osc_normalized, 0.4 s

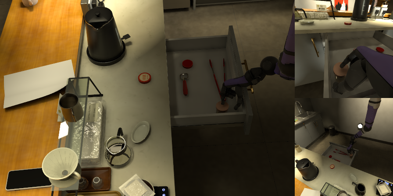R 150 164 87, -48 30 -83, 53 85 0, 29, tips 15 4 122, 21 59 122, 6 36 86, -9 31 78, -18 32 70. Base. Camera -870 399 1403, 63 6 -78, -1 -100 -8

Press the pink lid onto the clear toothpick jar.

[0.002, 0.002, -0.016, 0.000, 0.000, 0.000, 0.39, 0.000, 0.000, 0.000, 0.001, -0.008, 0.002, 0.000, 0.000, 0.000, 0.000, 0.000, 0.000, 0.000, 0.000, 0.000, 0.000, 0.000, 0.000]
